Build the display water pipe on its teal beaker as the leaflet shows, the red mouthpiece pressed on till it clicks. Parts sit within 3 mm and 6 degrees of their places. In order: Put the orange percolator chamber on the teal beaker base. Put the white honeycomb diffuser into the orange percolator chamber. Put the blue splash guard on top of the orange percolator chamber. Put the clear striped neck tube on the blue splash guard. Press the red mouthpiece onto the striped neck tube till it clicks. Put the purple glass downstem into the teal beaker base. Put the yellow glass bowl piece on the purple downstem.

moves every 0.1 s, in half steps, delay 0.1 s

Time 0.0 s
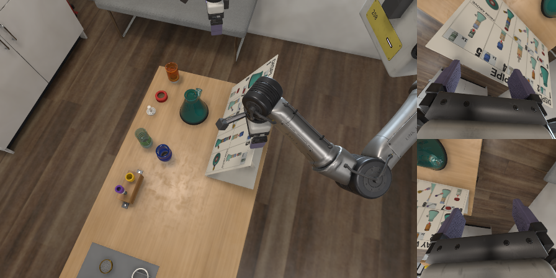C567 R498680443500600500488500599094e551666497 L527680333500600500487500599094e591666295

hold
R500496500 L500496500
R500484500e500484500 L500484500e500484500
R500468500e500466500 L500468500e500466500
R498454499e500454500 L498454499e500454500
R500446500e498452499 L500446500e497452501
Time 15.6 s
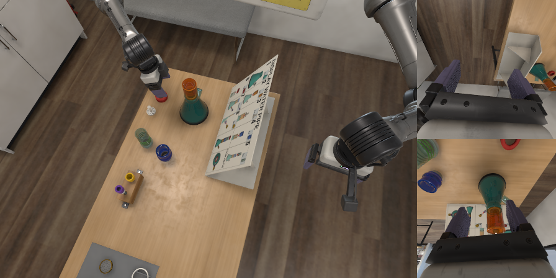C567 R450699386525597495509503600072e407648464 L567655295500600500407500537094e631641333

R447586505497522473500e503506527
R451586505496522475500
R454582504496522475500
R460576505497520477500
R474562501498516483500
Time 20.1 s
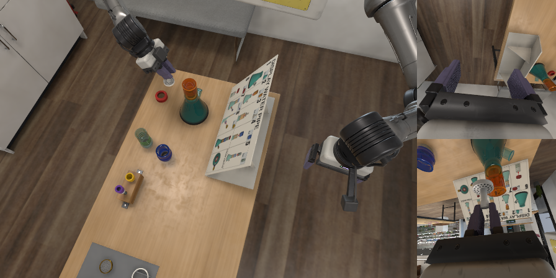C567 R463679386552582478539500592014e405641472 L567655295500600500407500537094e631641333

R580500501
R556516502
R530522500
R512516500
hold
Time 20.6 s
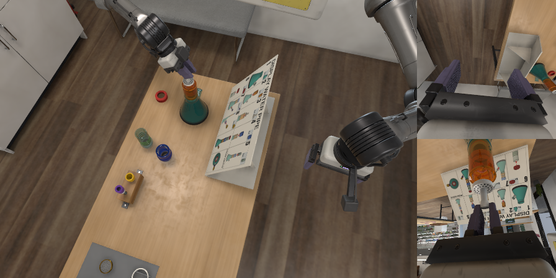C567 R479681386553582478539500592014e407648463 L567655295500600500407500537094e631641333

hold
hold
R499502502
R499506502
R499510502502500501500
R499512502
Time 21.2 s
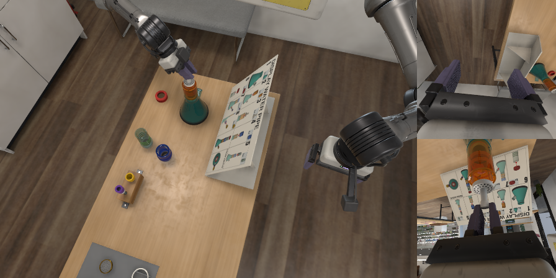C567 R478682386553582478539500592014e407649463 L567655295500600500407500537094e631641333

R499512502
R499510502
R500510500
R500510500
R500510500
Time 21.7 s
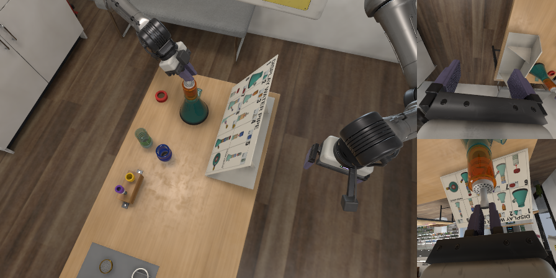C567 R478685386552582478539500592014e407650463 L567655295500600500407500537094e631641333

R500510500
R500510500
R500510500
R500510500
R500510500
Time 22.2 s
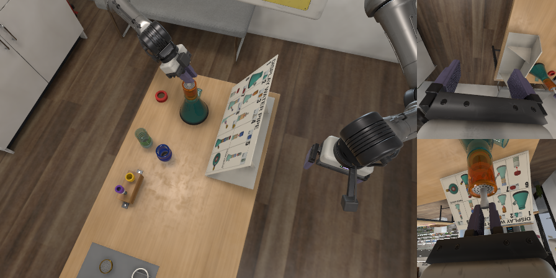C567 R478688386552582478539500592014e408651463 L567655295500600500407500537094e631641333

R500510500
R500510500
R500510500
R500510500
R500510500
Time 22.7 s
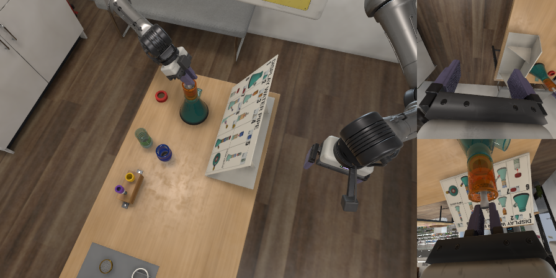C567 R478691386552582478539500592014e408652464 L567655295500600500407500537094e631641333

R500510500
R500510500
R500510500
R500512500
R499510502
